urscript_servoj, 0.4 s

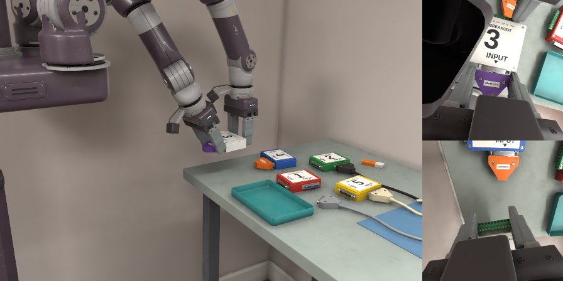R joints -10 60 15 75 0 29 6, 522 -105 95, 1 0 -100, 7 -100 0, 51. L joints -53 35 73 38 -56 31 109, 418 -128 101, 48 6 -87, 13 -99 0, 54. Torso joints 831. Camera -143 -1059 471, 49 82 -31, 86 -51 1
servoj([-0.1823, 1.0536, 0.2661, 1.3052, -0.0010, 0.4996, 0.1094]) # right
rq_move(115) # right
servoj([-0.9260, 0.6172, 1.2659, 0.6641, -0.9772, 0.5368, 1.8969]) # left
rq_move(109) # left
set_torso([0.831])

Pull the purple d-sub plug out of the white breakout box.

servoj([-0.1825, 1.0542, 0.2599, 1.2949, 0.0013, 0.4948, 0.1117]) # right
rq_move(152) # right
servoj([-0.9177, 0.5701, 1.3000, 0.7034, -1.0051, 0.4673, 1.8443]) # left
rq_move(146) # left
